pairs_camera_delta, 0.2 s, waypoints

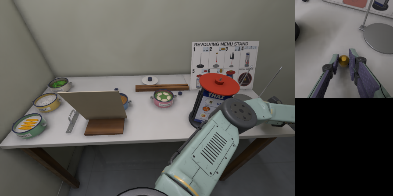R 518 85 683, -33 8 94, 89 -31 34, 23. Base. Camera 550, 0 -74 -67

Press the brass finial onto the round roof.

position x=+0 y=-22 z=-20 rotation rx=-0.1 ry=+0.0 rz=+0.0 grip=-17 | base forward=+0 left=+0 turn_left=+0.0
